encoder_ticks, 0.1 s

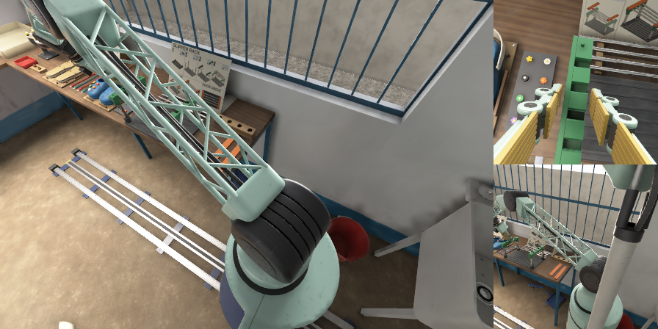R joints 12 65 54 -33 60 -85, 1050 -374 202, 0 -48 -88, -100 0 0, 43. Torso joints 244. Base. Camera 17 147 843, 29 -50 -81, -86 -50 0
2183,2788,2657,1677,2727,1078,43,244,0,0,2048

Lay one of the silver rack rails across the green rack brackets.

2175,2735,2736,1605,2670,1073,43,244,0,0,2048
